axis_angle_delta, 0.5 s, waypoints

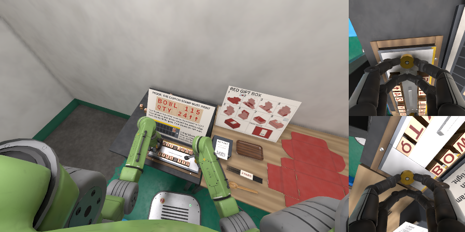R 362 -108 866, 5 -11 -99, 92 39 0, 23, tips 18 -18 147, 18 21 146, -18 4 142, -18 -5 142. L 408 165 865, -4 -12 -99, 95 -31 -1, 23, tips 19 19 146, 18 -20 146, -18 -4 141, -18 6 141. Base. Head 8 55. Camera 104 11 1675, 57 8 -82, 14 -99 0

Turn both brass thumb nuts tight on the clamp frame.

right position: -0.1 -0.1 0.0; rotation: -0.01 0.01 -1.00 3.2; gripper: 0.8; thumb: 0.1 2.8 -1.3; index: -0.6 -4.1 -2.4; middle: 0.0 -2.5 -1.6; ring: 0.0 2.5 -1.6
left position: 0.0 0.0 0.0; rotation: 0.02 -0.09 -1.00 0.7; gripper: 4.1; thumb: 0.0 1.6 0.0; index: 0.0 -0.9 0.0; middle: 0.0 2.1 -1.2; ring: 0.0 -2.1 -1.2
base: 0.0 0.0 0.0
